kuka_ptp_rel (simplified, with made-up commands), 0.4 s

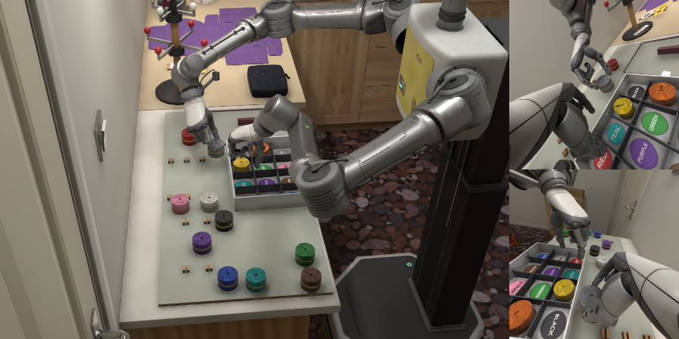R joints 69 43 -72 67 128 -70 -45, 656 -155 106, -42 9 -90, 20 98 0, 30, tips 13 17 134, 16 79 135, 7 48 70, -11 44 62. L joints 65 35 -82 117 31 -71 74, 574 -39 121, 0 0 -100, -87 49 0, 40, tips 12 -12 134, 16 -89 135, 7 -47 80, -11 -44 71. Torso joints 781. Base. Camera 698 1384 1217, -8 -78 -62, -99 10 0

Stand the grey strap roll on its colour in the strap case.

R: PTP_REL {A1 0.10, A2 6.02, A3 -0.81, A4 16.20, A5 -0.50, A6 -5.17, A7 -6.99}
R: GRIP(14.9)
R: SET_middle({middle_x 0.0, middle_y 0.5, middle_z -1.0})
R: SET_ring({ring_x 0.0, ring_y 1.5, ring_z -0.8})
L: PTP_REL {A1 -0.99, A2 8.47, A3 1.42, A4 0.72, A5 2.99, A6 6.16, A7 -5.25}
L: GRIP(39.9)
